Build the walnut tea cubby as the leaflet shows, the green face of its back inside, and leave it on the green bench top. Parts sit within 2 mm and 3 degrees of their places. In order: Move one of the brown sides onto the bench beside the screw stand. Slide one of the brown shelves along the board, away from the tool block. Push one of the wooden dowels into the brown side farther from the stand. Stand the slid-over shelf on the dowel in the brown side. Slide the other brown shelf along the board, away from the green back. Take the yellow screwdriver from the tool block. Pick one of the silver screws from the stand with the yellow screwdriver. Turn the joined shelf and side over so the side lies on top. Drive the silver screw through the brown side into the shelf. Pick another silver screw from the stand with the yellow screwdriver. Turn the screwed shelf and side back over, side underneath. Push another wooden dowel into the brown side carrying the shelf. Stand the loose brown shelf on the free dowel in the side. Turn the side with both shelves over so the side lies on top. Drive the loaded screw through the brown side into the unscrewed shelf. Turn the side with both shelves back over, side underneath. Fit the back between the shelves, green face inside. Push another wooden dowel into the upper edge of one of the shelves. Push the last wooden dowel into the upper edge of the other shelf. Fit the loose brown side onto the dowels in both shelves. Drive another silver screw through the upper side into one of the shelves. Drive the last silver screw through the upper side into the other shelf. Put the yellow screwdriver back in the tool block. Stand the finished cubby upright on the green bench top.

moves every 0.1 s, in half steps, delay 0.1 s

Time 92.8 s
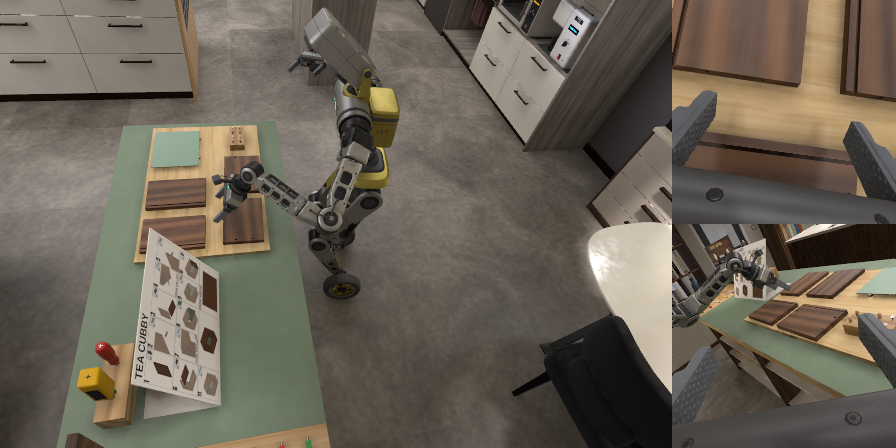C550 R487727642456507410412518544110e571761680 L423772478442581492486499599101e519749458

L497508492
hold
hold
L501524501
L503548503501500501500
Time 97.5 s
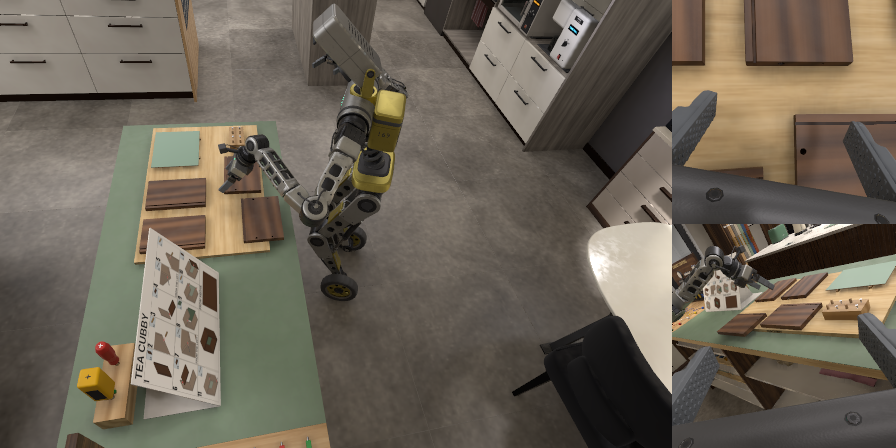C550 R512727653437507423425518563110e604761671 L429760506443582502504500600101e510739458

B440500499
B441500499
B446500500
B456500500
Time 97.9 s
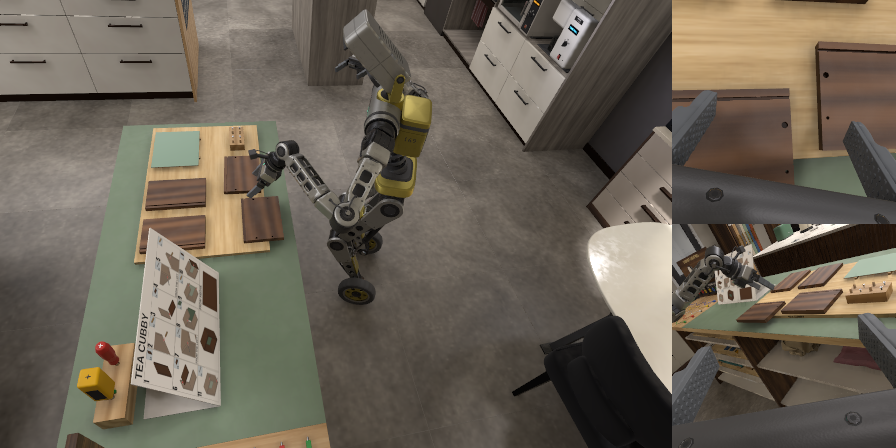C550 R538727648437507423425517564110e629761666 L455760502442582503504500600101e535739454

B468500500
B482500499
B495500502
B501500512
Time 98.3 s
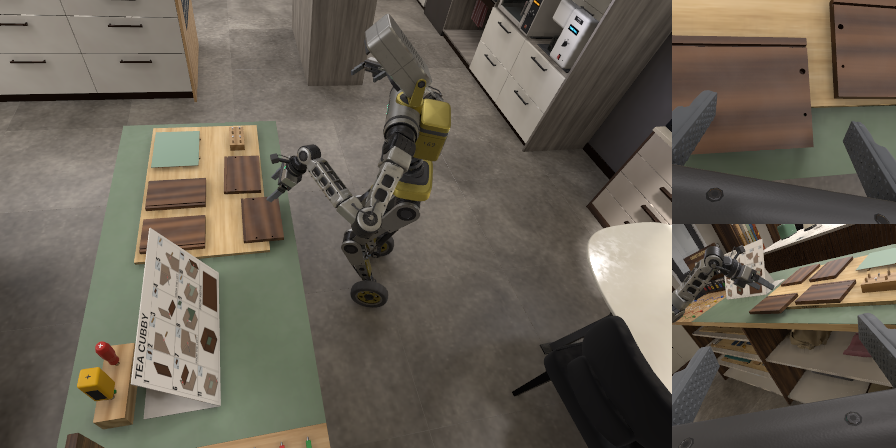C550 R553727646436507423425517564110e644761664 L470760499442582503504500600101e550739451

B502500527
B501500542
L503498497 B500500554
R499500499 B499500563
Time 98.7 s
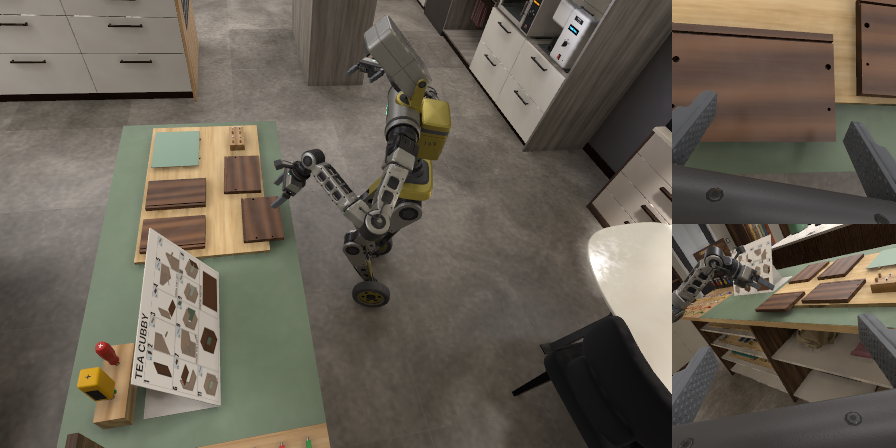C550 R547727642442507419420518558110e636761667 L474760490442582498497500600101e558739448

R499500499 L501500499 B499500569
B499500572
B500500571
B500500567
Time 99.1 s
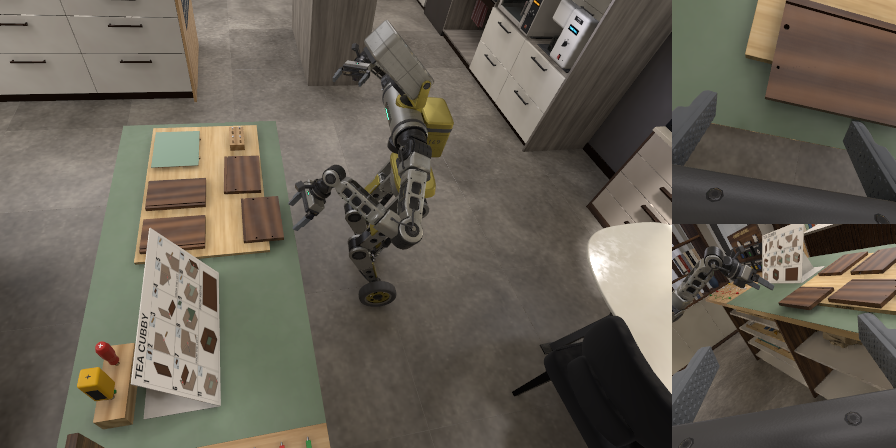C550 R533727630460507409410518540110e616761672 L493760466444582487477500597101e584738442

B500500561
B500500551
B500500539
B500500524
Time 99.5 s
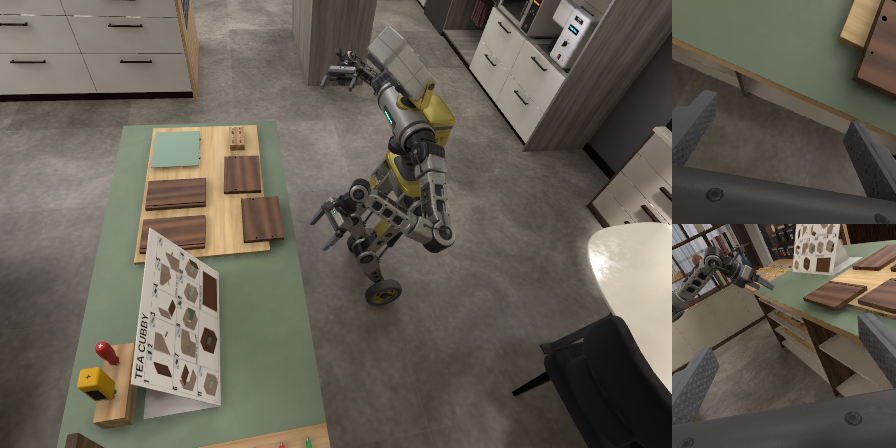C550 R522727615479507402404518522110e594761673 L516760447448582476458500591101e612738441

R501500501 L499500501 B500500510
L496500502
hold
hold
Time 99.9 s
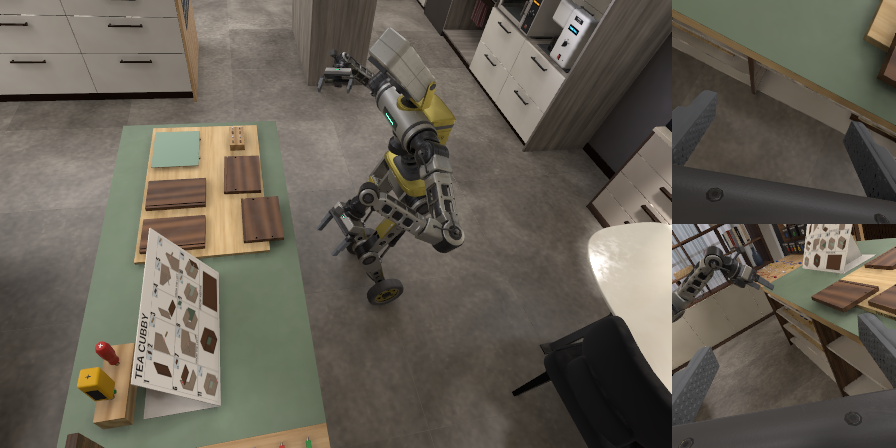C550 R521727613482507402403518519110e592761673 L519760445448582474455500589101e613739442

hold
R496500480494496495500 L467484494499508504500
R491500459488492489500 L433470487498516509500
R485500440482488484500 L419464485496518510500
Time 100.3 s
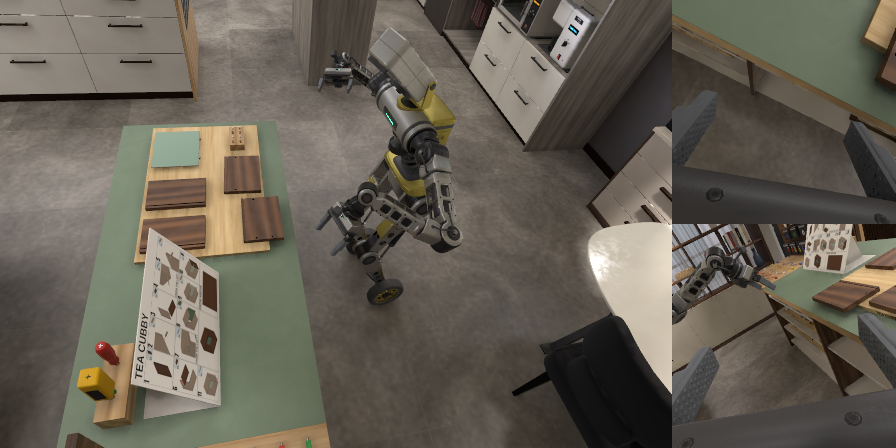C550 R521727612483505402403519518110e591761673 L517758444447581475457500590101e611740442

R483498427476486478500 L420464487495518512500
R481498420475486477500 L420462487496518513500
R479500419475486477500 L420462487496518513500
R478502415475490474500e434504504 L421462485495520512500
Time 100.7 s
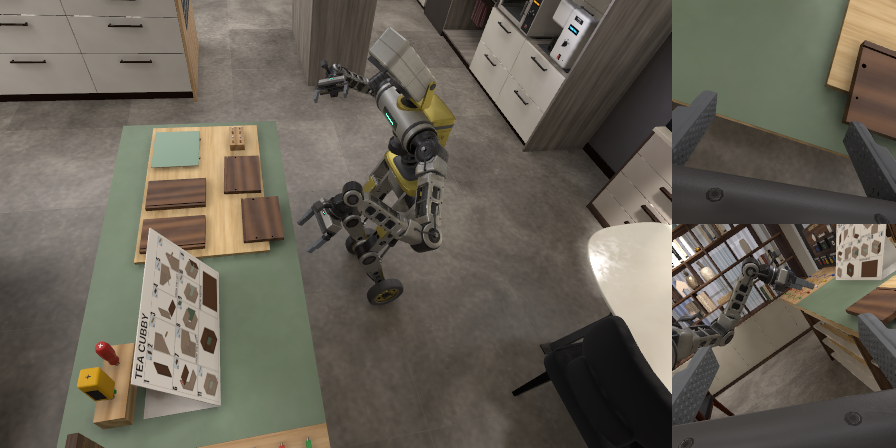C550 R517727597493491401406535503110e582762676 L499751441438576481470499595101e596744444

R475504412476494473500 L427466488496518510500
R472510409479500470500 L456478492498510509500
R469514409482506470500 L486494498
R469518412486510468500
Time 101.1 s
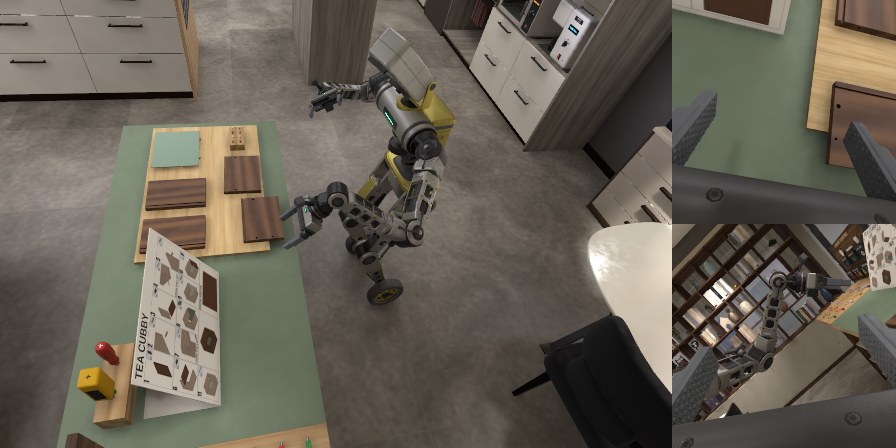C550 R511728575494473404417555490110e564766673 L485744439431571487482500598101e584743446

R468522417489516468500 L501500501500500500500
R467526421491520468500
R470526424494522468500
R470528426497522468500
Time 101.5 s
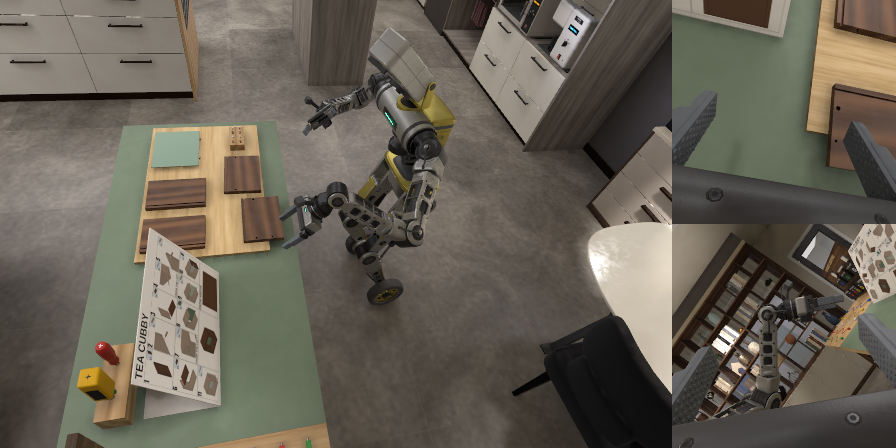C550 R506732559479469407429570492110e555770668 L485744439430571487482500598101e584743446

R470530429497522470500
R470530432497522470500
R471530431497522468500
R471532428497522468500
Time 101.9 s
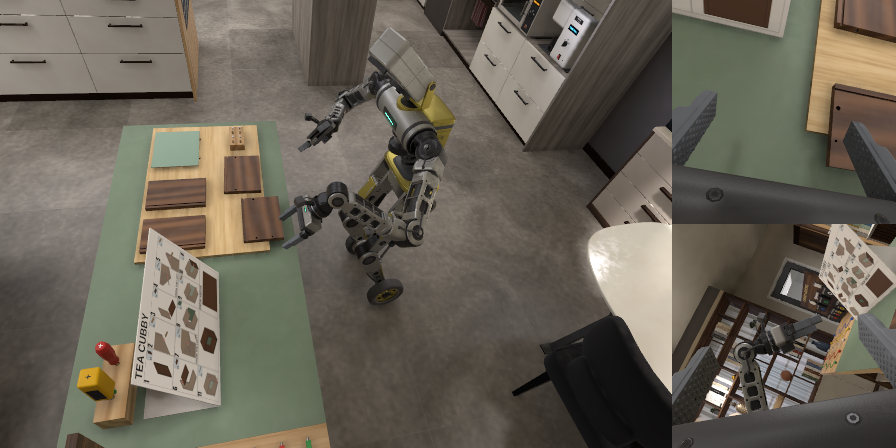C550 R499738543457473414447585500110e538770659 L485744439430571487482500598101e584743446

R471532428499522469500
R473532429497522470500
R476530429497522470500
R476530429496520469500
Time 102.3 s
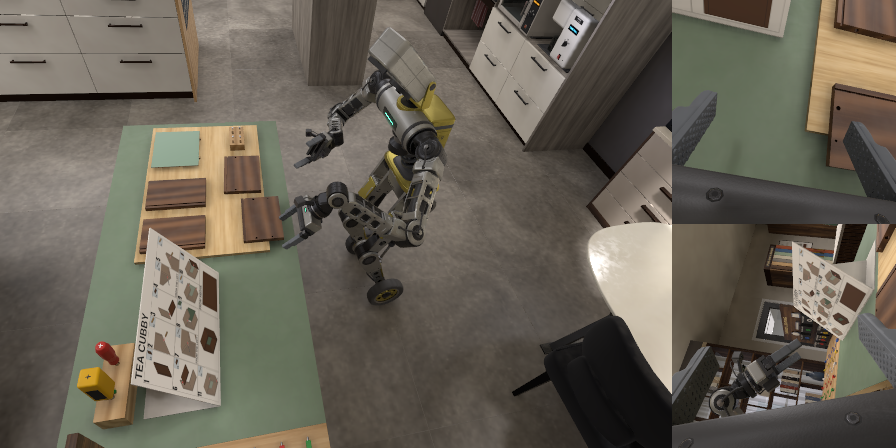C550 R493745527439484423468595505110e532778638 L485744439430571487482500598101e584743446

R474532430496520469500
R473534432496522469500
R474540433497522470500
R473560440497516476500
